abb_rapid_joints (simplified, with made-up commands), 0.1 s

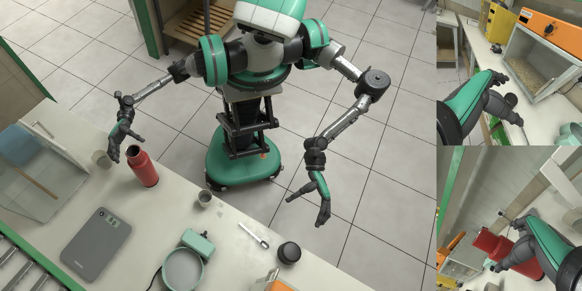R joints -37 16 71 117 117 -39 28, 290 -578 187, 89 45 0, 45 -89 -2, 96, tips 15 -11 124, 21 104 125, 3 104 125, -12 105 122, -27 103 103. L joints 99 28 -95 94 -151 51 -34, 662 -47 196, 46 -73 -51, -85 -53 0, 96, tips 15 10 124, 21 -103 125, 4 -103 126, -13 -104 121, -28 -103 103. Torso joints 245. Camera 816 -366 1022, -48 12 -87, 24 97 0
T_ROB_R: MoveAbsJ [-37.3,15.9,71.5,117.1,116.7,-39.0,28.0], v10, fine, tool0;
T_ROB_R: g_MoveTo 96.0;
T_ROB_R: Set_thumb [15.2,-10.6,123.5];
T_ROB_R: Set_index [21.0,103.6,124.9];
T_ROB_R: Set_middle [3.4,103.8,125.4];
T_ROB_R: Set_ring [-12.2,104.9,121.9];
T_ROB_R: Set_little [-27.4,102.8,103.1];
T_ROB_L: MoveAbsJ [98.8,27.9,-95.2,93.5,-151.2,51.0,-34.4], v10, fine, tool0;
T_ROB_L: g_MoveTo 96.0;
T_ROB_L: Set_thumb [14.9,9.6,123.8];
T_ROB_L: Set_index [20.9,-103.4,125.0];
T_ROB_L: Set_middle [3.9,-103.4,125.6];
T_ROB_L: Set_ring [-12.7,-104.1,121.5];
T_ROB_L: Set_little [-28.0,-102.5,103.2];
Set_torso [244.7];

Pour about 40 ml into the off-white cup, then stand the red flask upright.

T_ROB_R: MoveAbsJ [-40.2,17.2,76.5,117.0,119.6,-40.9,30.3], v200, fine, tool0;
T_ROB_R: Set_thumb [15.0,-10.7,123.8];
T_ROB_R: Set_index [21.0,103.6,125.6];
T_ROB_R: Set_middle [3.5,104.0,125.3];
T_ROB_R: Set_ring [-12.1,104.9,122.0];
T_ROB_R: Set_little [-27.7,104.8,102.5];
T_ROB_L: Set_thumb [15.0,9.7,123.9];
T_ROB_L: Set_index [21.0,-103.5,125.1];
T_ROB_L: Set_middle [3.9,-103.2,125.7];
T_ROB_L: Set_ring [-12.7,-104.2,121.4];
T_ROB_L: Set_little [-28.4,-103.0,103.0];
